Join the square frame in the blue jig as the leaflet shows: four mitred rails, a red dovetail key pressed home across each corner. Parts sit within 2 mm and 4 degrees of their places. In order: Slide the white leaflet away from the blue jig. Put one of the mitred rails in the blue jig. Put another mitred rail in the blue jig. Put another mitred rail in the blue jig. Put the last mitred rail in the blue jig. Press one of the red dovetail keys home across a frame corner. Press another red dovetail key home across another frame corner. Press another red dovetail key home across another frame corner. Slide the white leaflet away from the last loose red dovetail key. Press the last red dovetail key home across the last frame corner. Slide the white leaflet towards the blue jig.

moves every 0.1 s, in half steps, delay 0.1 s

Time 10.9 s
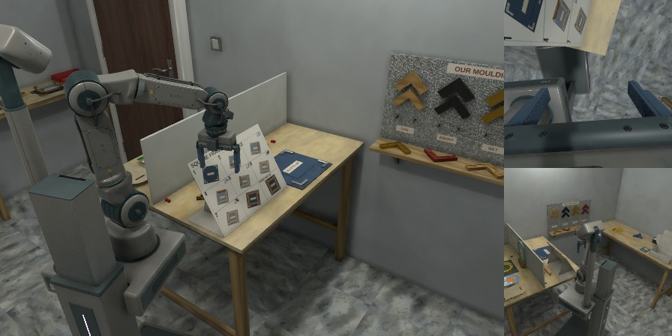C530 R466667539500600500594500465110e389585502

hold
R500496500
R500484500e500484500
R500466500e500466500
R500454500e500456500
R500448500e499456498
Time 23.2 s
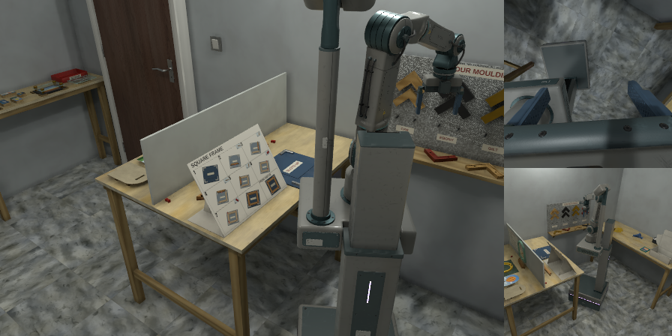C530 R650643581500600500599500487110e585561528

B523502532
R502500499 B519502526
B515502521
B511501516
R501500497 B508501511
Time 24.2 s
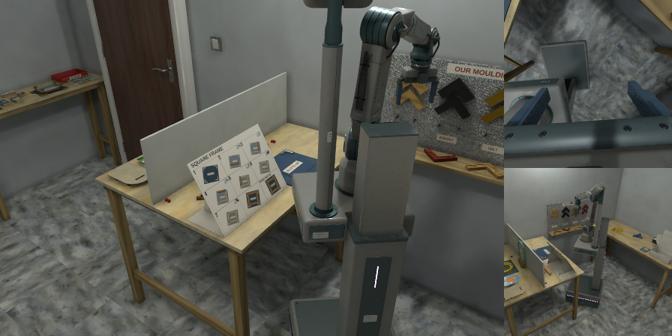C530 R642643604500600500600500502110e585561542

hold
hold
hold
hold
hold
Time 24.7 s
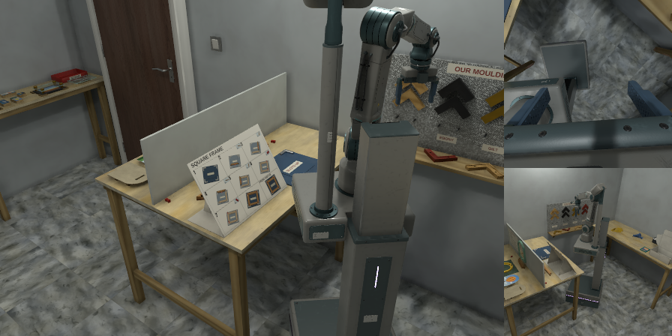C530 R642643604500600500600500503110e585561542

R473514508493506504460 B500500500
R444530516484514509460
R416546526477520513460
R400554529473524514474
R394558531470526513500
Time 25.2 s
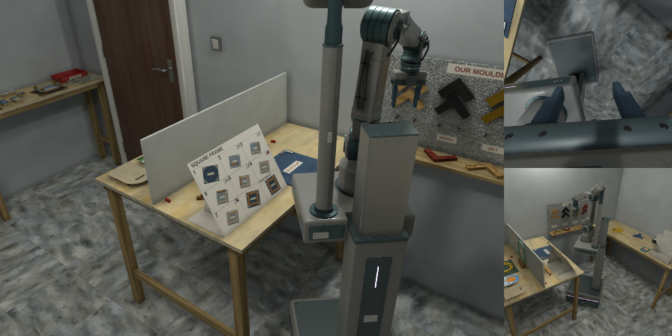C530 R631648608494599490600505493053e586561547

R392558531468528513500
R392556531468526511500
R392556531465526510500
R392556531465524510500
R393556533465524508500
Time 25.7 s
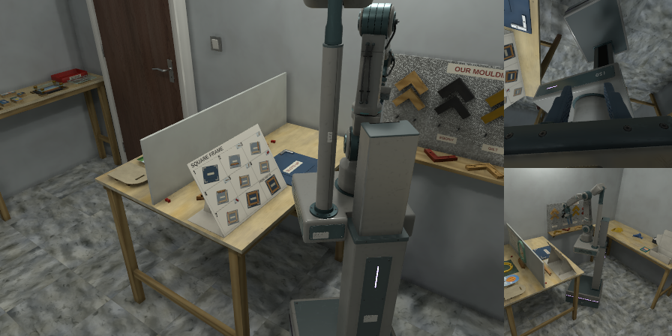C530 R603664616479591465594509467044e588562569

R391554534464524506500
R391554534464522506500
R394554535464522504500
R394554535463522502500
R394552535463520502500
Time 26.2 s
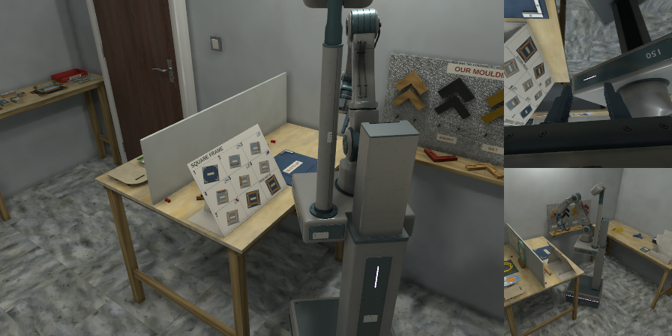C530 R574678625465574442585498447044e585572598

R394552535463518502500
R394554535461516501500
R394554535460516499500
R394552537460514499500
R396550536460514499500
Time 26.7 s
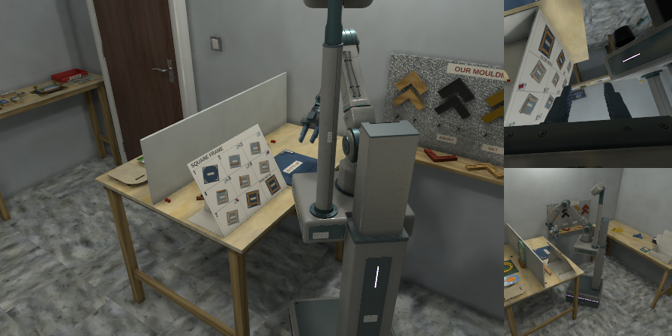C530 R545693634455549426575477438044e576593625

R397552538460512497500
R398550538462510497500
R415542531466508497500
R436532523475506499500
R467518514487504499500
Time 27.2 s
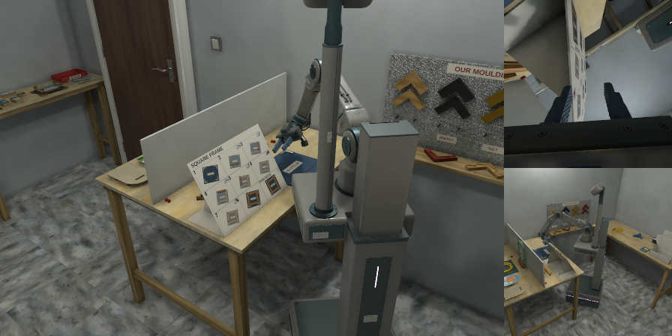C530 R519705643449522417569453445044e564622641

hold
hold
hold
R501500502
hold
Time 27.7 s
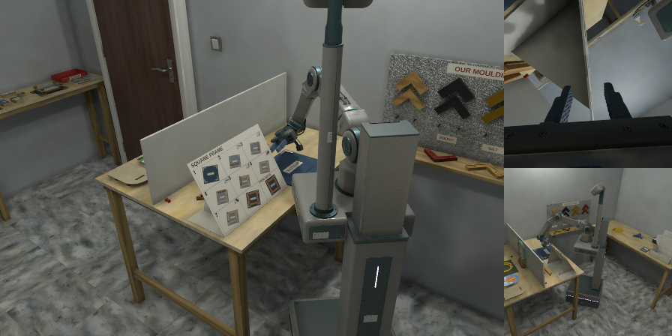C530 R515708644447517417568449447044e563628643

hold
R501500502
hold
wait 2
R489504482
R477508465
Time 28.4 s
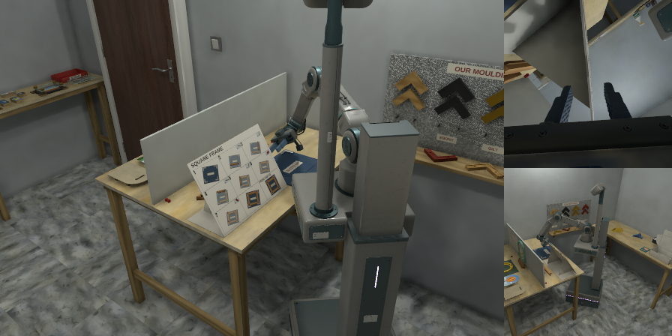C530 R515708645447517417568449447044e563628643

R473508458500498500500
R476508461
R485504477
hold
R500500500
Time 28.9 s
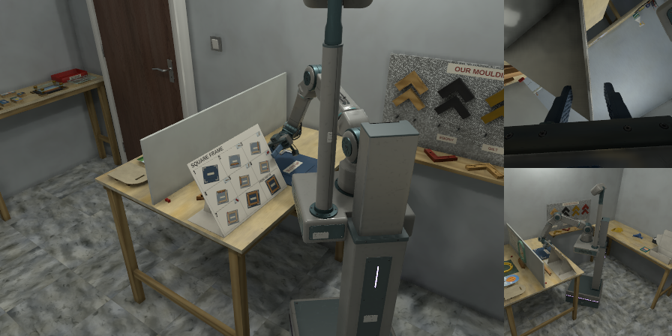C530 R509710636448517416568449447044e559626641

R502500499500500500460
R500500500500500500460
R500500500500500500477
hold
hold
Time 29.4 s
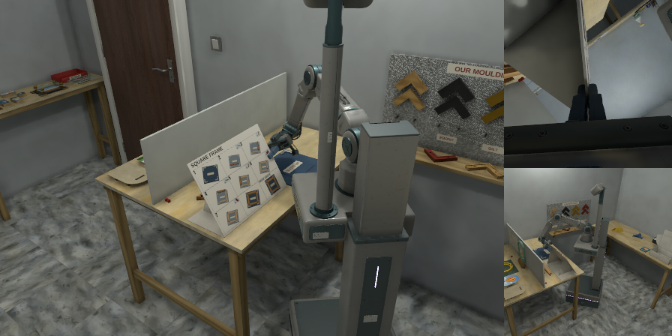C530 R509709636448517417568450447003e559626641

hold
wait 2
R483500478e483494492
R466500456e473486487
R454500441e471484486
R452500437e471486486
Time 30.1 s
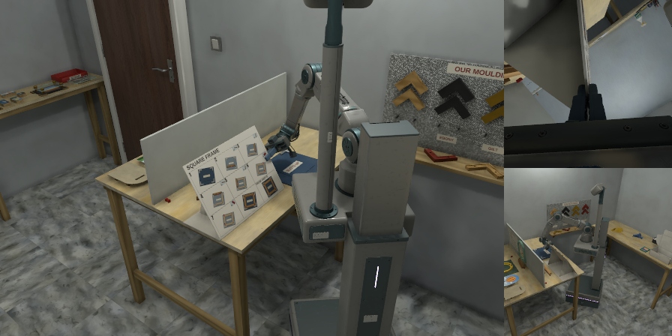C530 R504710630447518417568450446003e557624640

R452500435e470488484
R452500435498500501500e470490484
R456500440
R460500449
R477498469
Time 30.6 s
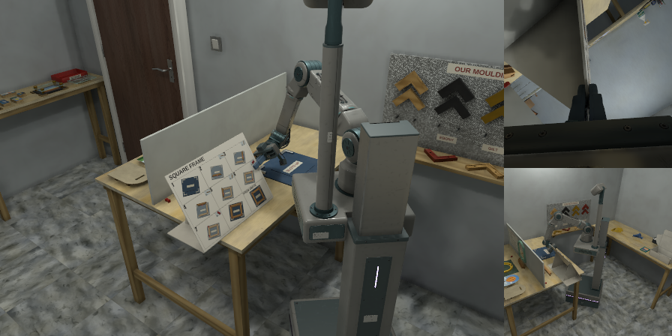C530 R492710614447518417568450446003e549620635

R493498490498500501540
R500498500498500501540
R501498502498500501539
R500500500
R503500503
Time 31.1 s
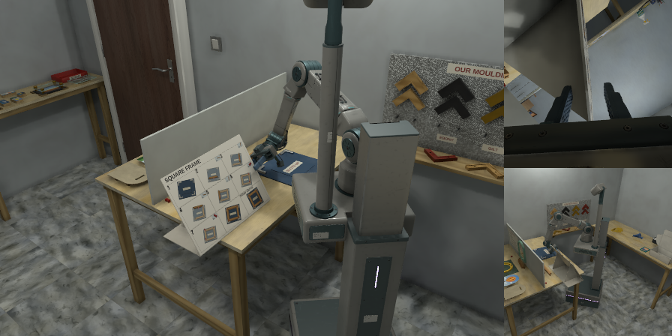C530 R490709611447517417568450446044e547620634

R514496519
R523492535
R527492544
R526492540
R517496524
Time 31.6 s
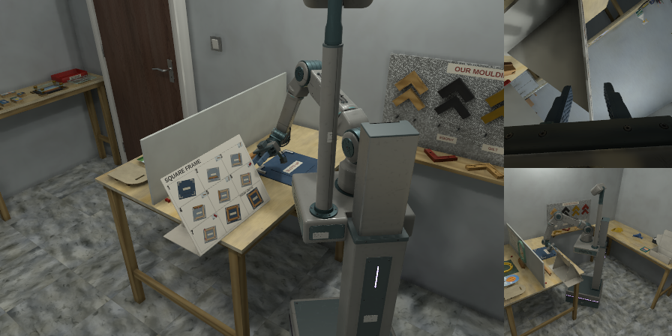C530 R495708619447517417568450446044e550620636

R506498507
hold
hold
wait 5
R480508518515498500504
R460520541533496499500
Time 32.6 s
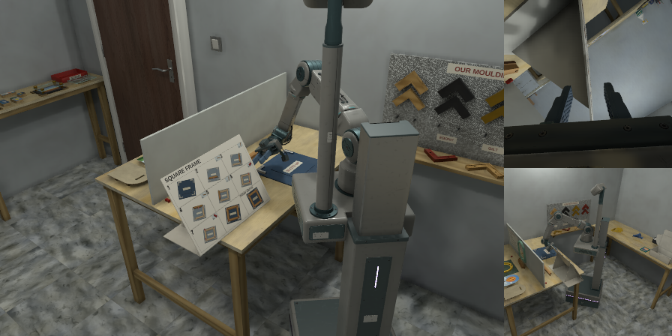C530 R496708621447517417568450447044e552620636

R439528562547494497500
R426534574557492496500
R420538575563488496500
R418538568565486494500
R415536552566484491500
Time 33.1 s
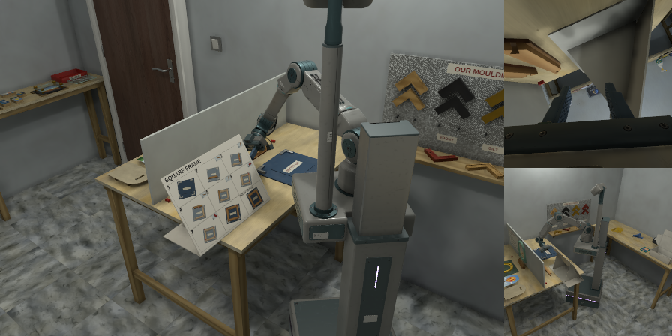C530 R480715637454553429571474435048e541619631

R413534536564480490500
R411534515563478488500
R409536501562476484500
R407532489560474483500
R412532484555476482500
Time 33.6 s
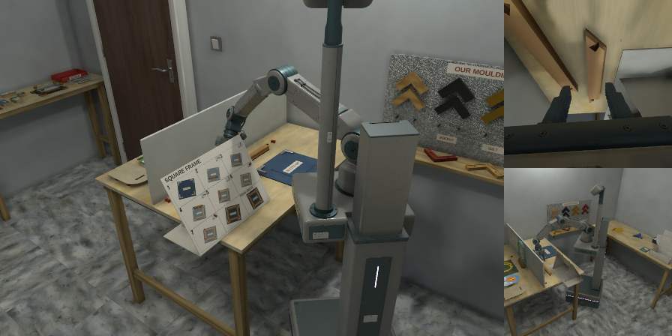C530 R456725645472589463582502443048e521620615

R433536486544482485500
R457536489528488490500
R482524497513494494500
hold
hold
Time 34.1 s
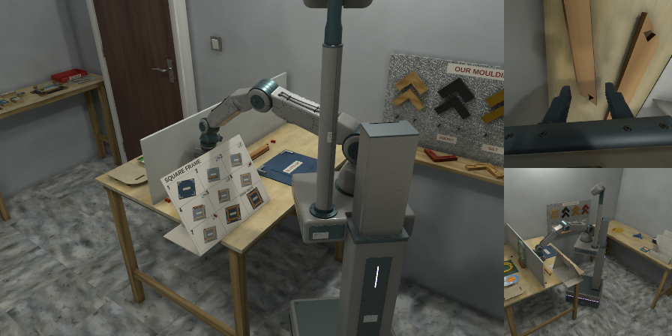C530 R441733642487599490591508459048e505628600

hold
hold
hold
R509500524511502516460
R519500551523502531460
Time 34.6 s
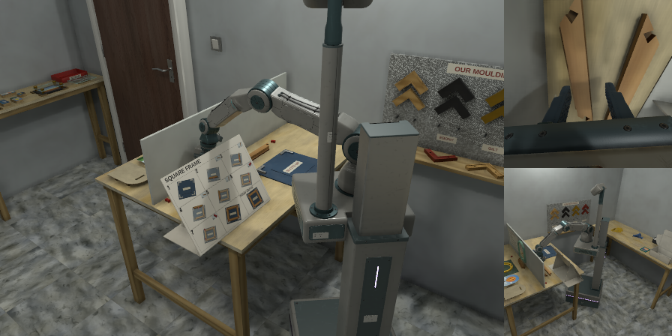C530 R441733643485599491591510459048e505628600

R530496568530504539460
R531494572533504541488
R530494568532504539500
R525492557527504534500
R514492535516502520500
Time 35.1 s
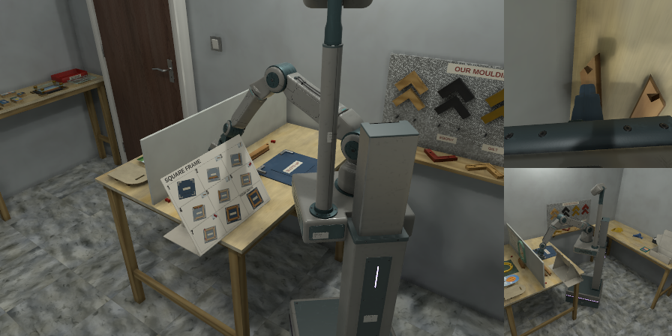C530 R449732660453586518579550464000e521616613

R504494513
hold
hold
hold
hold
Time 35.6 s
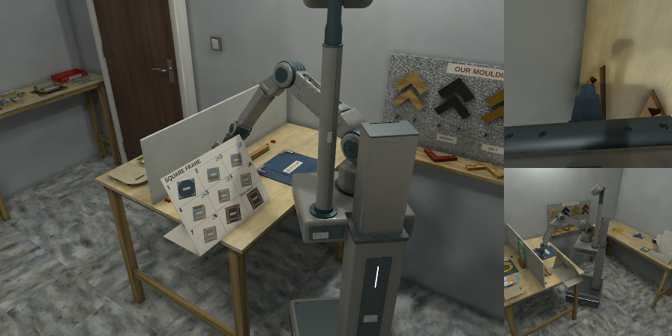C530 R449731663448583522576556467000e530616622

hold
hold
R502500501
hold
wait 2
R504476491495500497500
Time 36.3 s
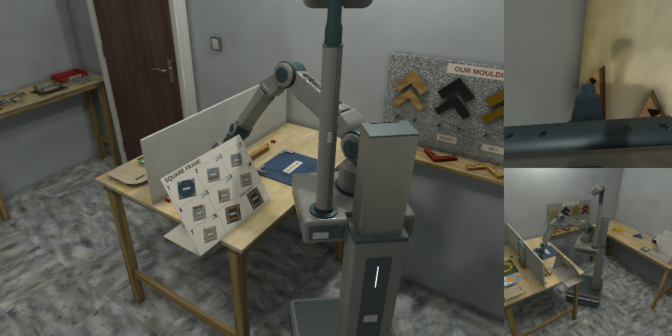C530 R450731663448583522576556467000e530616622

R506456477487498491540
R489468455470496482540
R470496438454494470533
R449514419453494468500
R443518410461496472500
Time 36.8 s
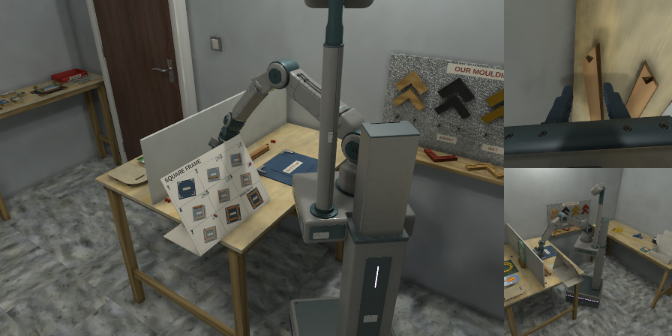C530 R447726655459591503583538459042e520613611

R454526428474498483500
R468532455488498493500
R483524478
R495506491500500500500
hold
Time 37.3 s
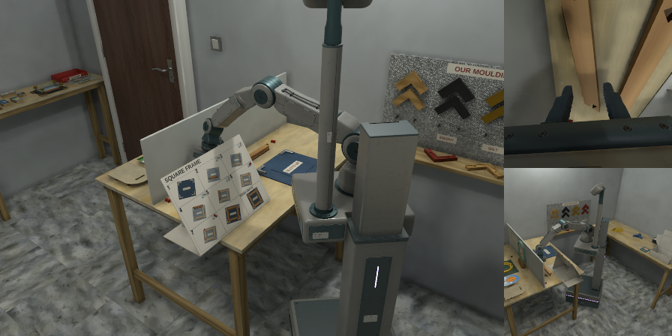C530 R437733639472595483588517455042e509626604

hold
R499518502
R497536505
R495542504
R496536499498500501500
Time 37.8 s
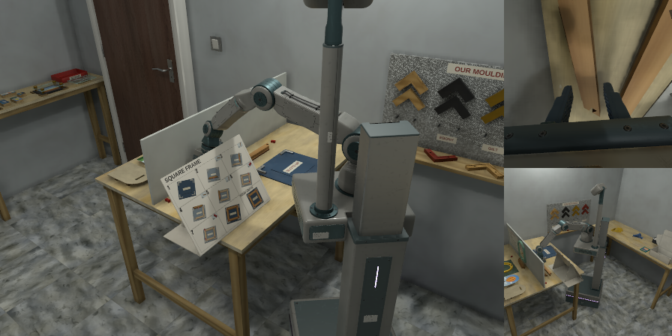C530 R436736639473595483588517455042e508629605

R497520497
R500508500500500500500
hold
hold
R502498499500500500460
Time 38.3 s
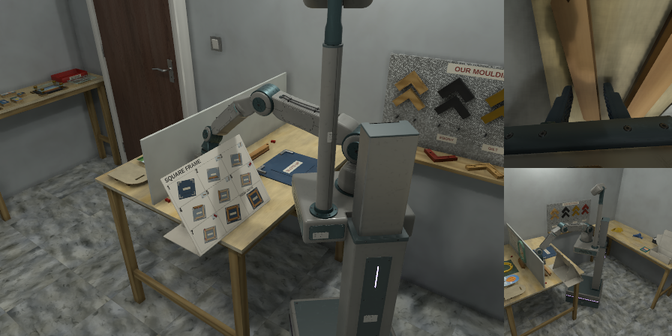C530 R436741639473595482588517455042e507633606

R502498499500500500460
R500498500500500500460
R500502500
hold
hold
R508472506
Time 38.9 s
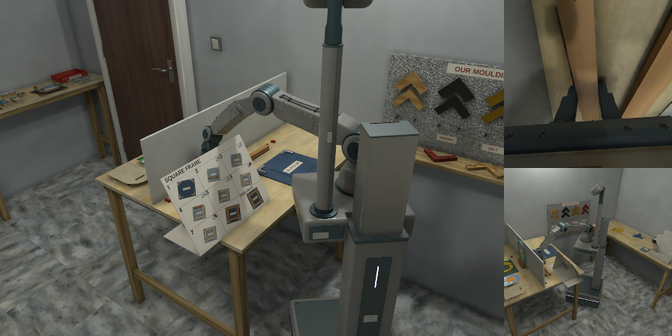C530 R436741639473595483588517455028e507633606

R518438511
R528404517
R537390520
R551392525
R573408529499502498500e546418495
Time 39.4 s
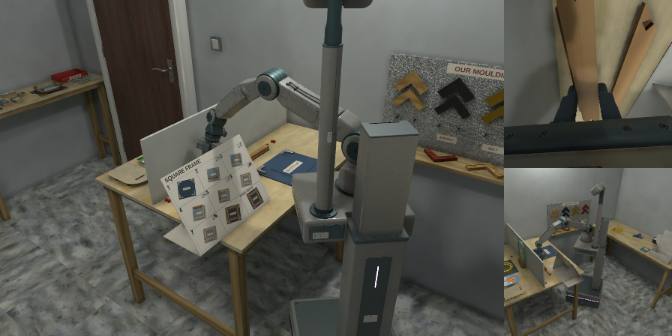C530 R442720643472595483587517455028e513619605

R596440530499504498500e552426501
R613470532500504500500e559436510
R622488533500506500500
R622492533499506498500
R622492531499506498500
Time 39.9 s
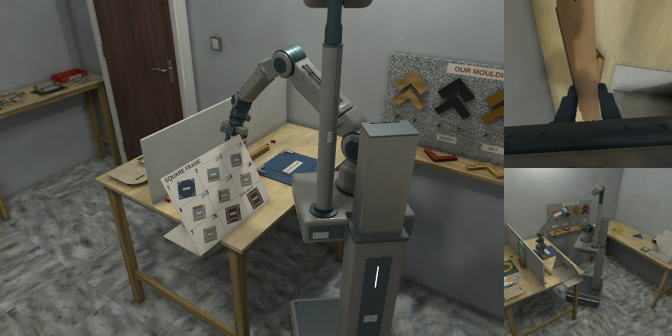C530 R470709651472595484585517451028e528600607

R624492533499506498500
R625492530499506498500
R624492526499506498500
R625492520499506498500
R625492514499506498500
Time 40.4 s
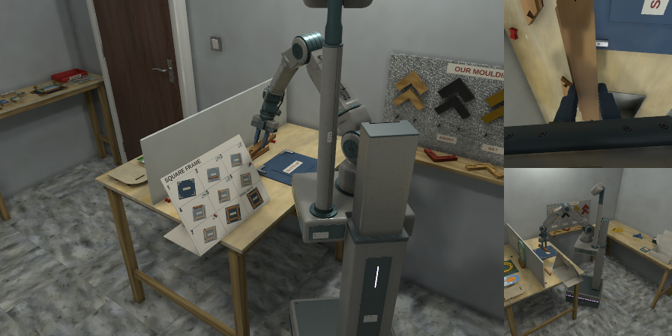C530 R504707659472595485583516446028e545590611

R626490505499506498500
R626490497499508498500
R626490489498508499500
R625490485498508501500
R625492480500508500500
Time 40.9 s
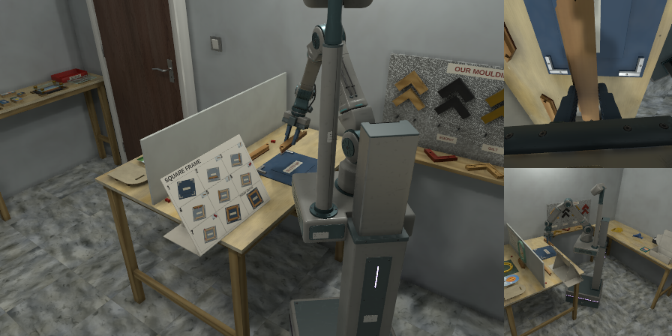C530 R537705658472595486579515441028e562582611

R620500476499508498500
R588536474499506498500e531504512
R551576475499506498500
R508606479
R480610483
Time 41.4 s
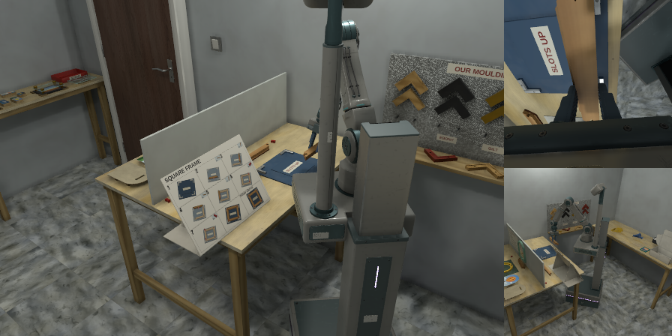C530 R560715652471595488575515435028e573582613

R473594487
R478568490
R488536495
hold
hold
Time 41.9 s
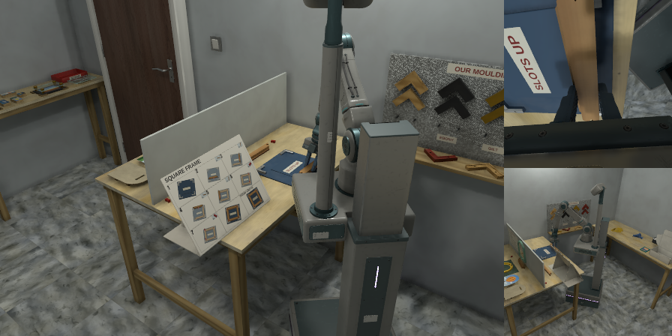C530 R555733649472595488575514436028e574595626

hold
hold
R500500500493496492500
R498498499487492483500
R496498499489494484500
R500500500
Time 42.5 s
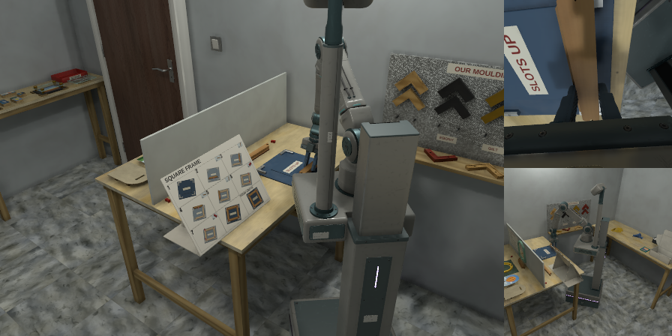C530 R555733649479596482578505438028e567596626

R502510501
R501518502
R496522501
R496520501
R498520501
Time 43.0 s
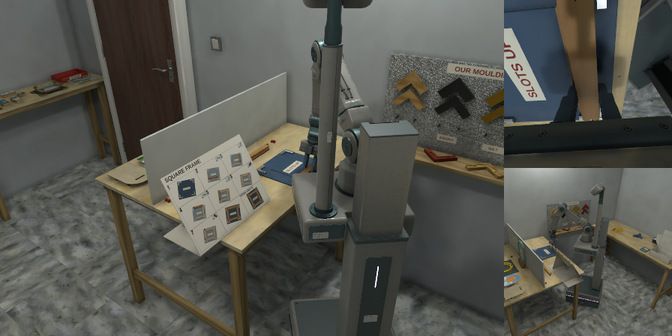C530 R554737649481596481578504438028e564599627

R500518500
R500512500
hold
R500502500
hold
R500502500500500500514
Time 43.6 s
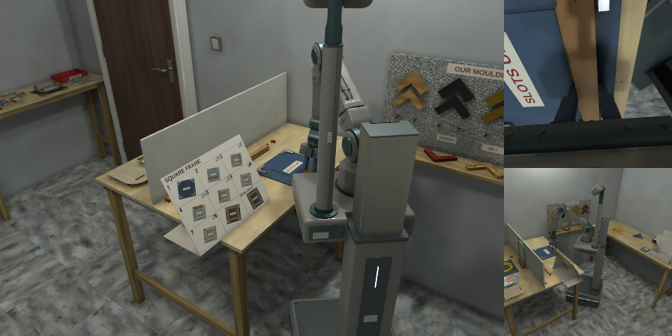C530 R554740650480596481578504438028e564601629

hold
hold
hold
R500496500
R499470504502494499500
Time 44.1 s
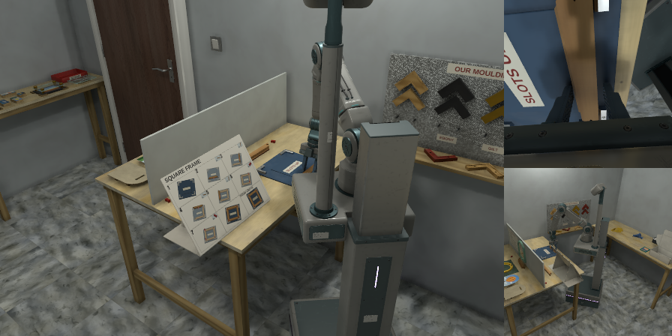C530 R554740650480596481578504438042e564601629

R494444508504484501506
R474450510509464504500
R454474513512442505500
R442492517514430506500
R438498516514428506500
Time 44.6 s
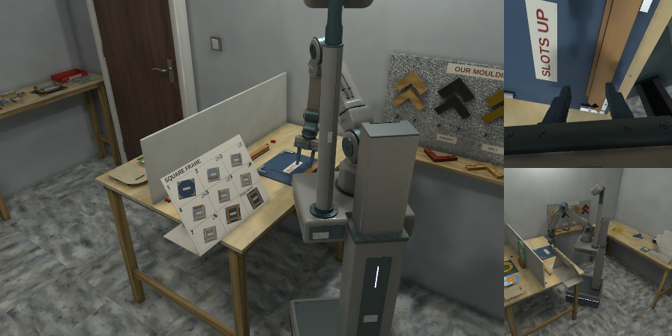C530 R547730652483597482594510467048e562595624

R441500513514430506500
R439500513514430506500
R439500511512430505500
R438498510512430505500
R435500506512430505500e465510494
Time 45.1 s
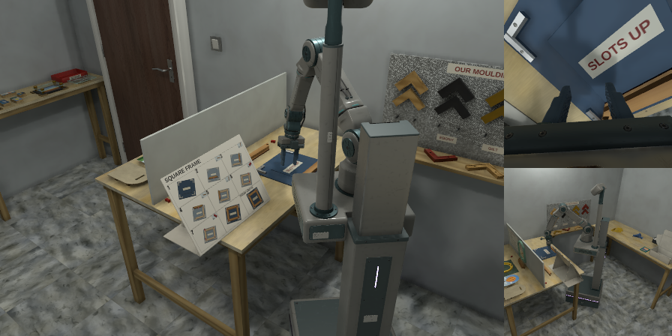C530 R531730656489598485593515533048e555597623

R432500503509428504500
R426498496509428502500
R425498493509428504500
R422498489507430504500
R419500486507430502500
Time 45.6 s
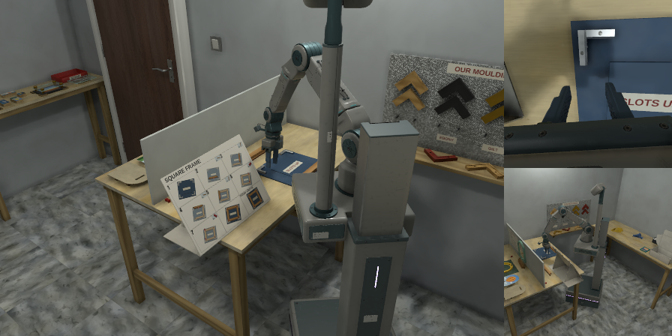C530 R512730656495599489551513585048e546600621

R415500481504428501500
R414500475504428501500
R411498474504428501500
R408498470502428501500
R406498469502428501500
